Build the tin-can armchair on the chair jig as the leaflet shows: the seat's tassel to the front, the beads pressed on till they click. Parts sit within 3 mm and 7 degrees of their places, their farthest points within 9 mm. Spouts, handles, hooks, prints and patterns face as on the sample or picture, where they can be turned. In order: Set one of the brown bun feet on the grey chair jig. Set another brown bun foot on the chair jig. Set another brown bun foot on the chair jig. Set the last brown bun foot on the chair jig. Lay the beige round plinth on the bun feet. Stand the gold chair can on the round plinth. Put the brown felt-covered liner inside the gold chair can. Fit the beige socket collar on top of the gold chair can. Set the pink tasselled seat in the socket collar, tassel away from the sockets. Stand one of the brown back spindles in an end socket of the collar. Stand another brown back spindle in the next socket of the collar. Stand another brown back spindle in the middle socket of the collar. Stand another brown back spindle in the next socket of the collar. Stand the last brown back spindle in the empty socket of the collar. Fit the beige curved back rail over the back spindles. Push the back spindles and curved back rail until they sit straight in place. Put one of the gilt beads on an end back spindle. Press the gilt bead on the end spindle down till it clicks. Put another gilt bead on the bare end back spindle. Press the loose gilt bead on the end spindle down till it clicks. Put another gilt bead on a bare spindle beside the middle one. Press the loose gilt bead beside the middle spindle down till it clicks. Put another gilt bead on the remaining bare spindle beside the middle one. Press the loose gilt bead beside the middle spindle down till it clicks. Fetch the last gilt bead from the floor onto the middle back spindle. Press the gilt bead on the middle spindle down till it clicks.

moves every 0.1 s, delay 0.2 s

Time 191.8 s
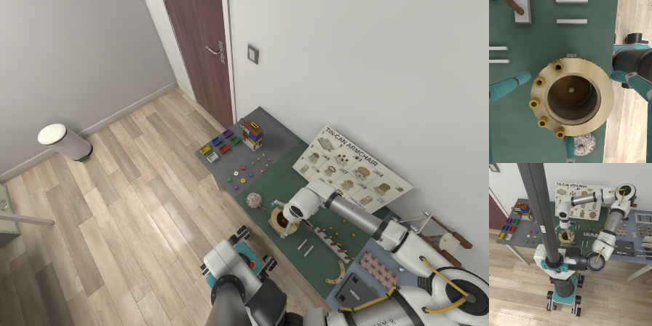C564 R547719283500600500402500480146t500421700i569540700m431540699e610618227

R486477510500478500500t500512500i490495500m510494500
R478480516500467500500t500511500i490495500m510494500
R472486521500461500500t500511500i490494500m511494500
R469490523500457500500t500501500i499499500m502499500
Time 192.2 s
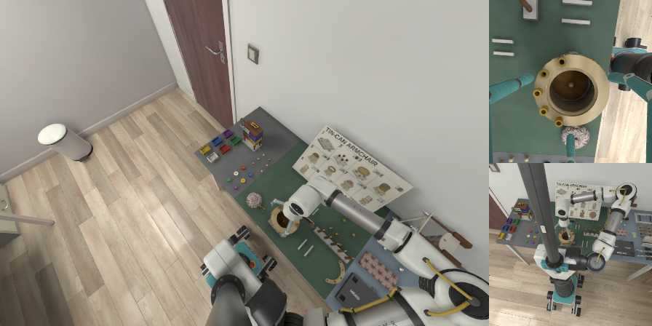C564 R545713284500600500405500469131t500429700i563536700m438536699e609616228

R468493524500456500500t500506500i493496500m508496500
R468494524500456500500t500502500i498499500m502499500
R468496524501456500500t500504500i496498500m503498500e481507532
R468498524501456500500t500503500i496498500m504497500e480509532
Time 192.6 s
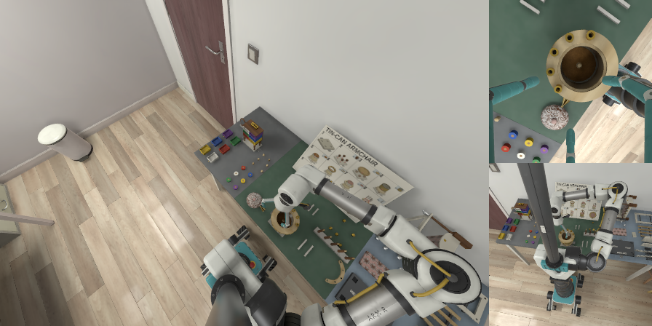C564 R536709292500600499431499427114t500436700i556532700m446531699e604618239

R468501524501456500500t500509500i489494500m512493500
R469505524500456500500t500501500i498499500m502499500
R470511523500456500500i502501500m496502500
R473517521501456500500
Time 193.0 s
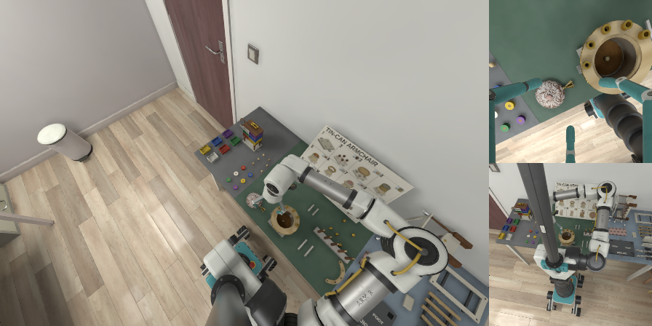C564 R525708300500600500478500402098t500443700i549528700m453527699e597621251

R476523517501456500500
R481529514501456500500
R485533510500456500500
R490535507500457500500
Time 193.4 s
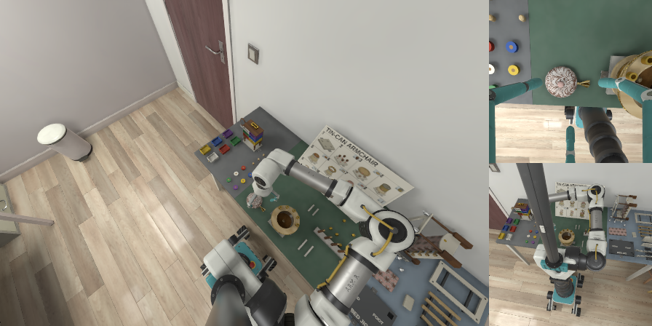C564 R516714307500600500531500405103t500441700i550529700m450529699e590628261

R493534504501459500500
R496528502501467500500
R497520501501477500500
R498510501500487500500
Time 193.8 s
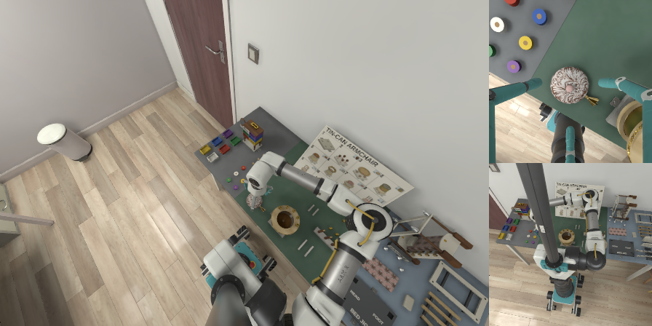C564 R512726310500600500575500434103t500441700i550529700m450529699e587638267

hold
hold
hold
hold
